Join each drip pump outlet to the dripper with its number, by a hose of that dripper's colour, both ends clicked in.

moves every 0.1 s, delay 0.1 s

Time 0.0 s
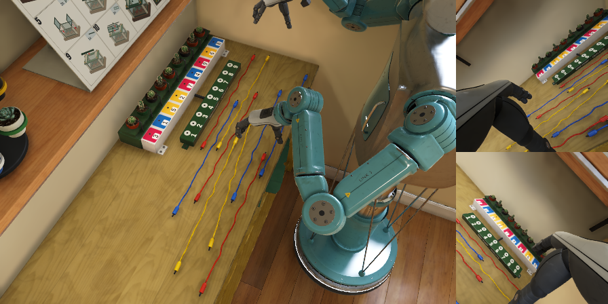C554 R541724551500600500404500528096t515488623i521606624m504606625e616724561 L525738438500600500596500472096t515512623i521394624m504394625e556713362

hold
R500502500 L500502500
R500506500e500506501 L500506500e501511502
R500512500e499512501 L500512500e502520504
R499517500e498517502 L500517500e501526504
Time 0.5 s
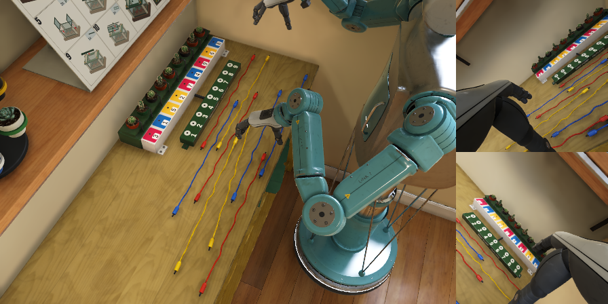C554 R541726551500600500404500528096t515488623i521606624m504606625e616725561 L525740438500600500596500472096t515512623i521394624m504394625e557715362

R499521500e499521502 L499521500e501529504
R500526500e500524502 L500526500e502531503
R500527501e501524502 L500526500e502530503
R500523501e499523502 L500523500e500528503
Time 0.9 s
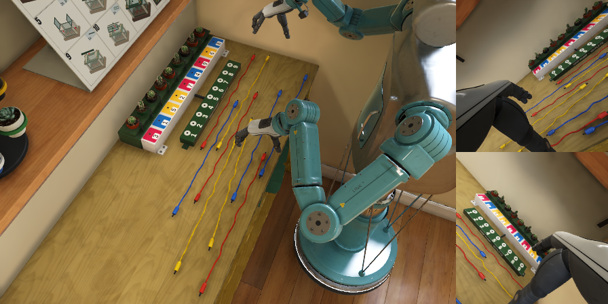C554 R540736551500600500404500528096t515488623i521606624m504606625e616734562 L525750438500600500596500472096t515512623i521394624m504394625e558727363

R500522500e498523502 L500523500e499527503
R500522500e497523502 L499522500e499527503
R500522500500500499500e497522502 L500522500500500499500e498527503
R500522500e497522502 L500522500e498527503
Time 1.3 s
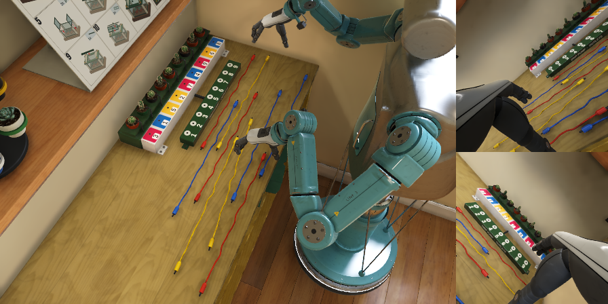C554 R540746552500600500404500528096t515488623i521606624m504606625e616744562 L525760438500600500596500472096t515512623i521394624m504394625e558740364

R500522500e498523502 L500522500e498527503
R500522500e498523502 L500522500e498527503
R500521500e498522503 L500521500e498527503
R500520500e498522503 L500520500e498526503
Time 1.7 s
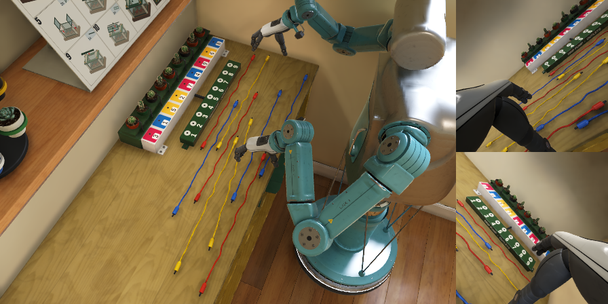C554 R540756552501600500404501528096t515488623i521606624m504606625e615754563 L525770438501600500596499472096t515512623i521394624m504394625e557752365

R500520500e497522503 L500520501e497525503
R500521500e497522503 L500521500e497526503
R500521500e497522503 L500520500e498527504
R500520500e497521503 L500520500e498527504
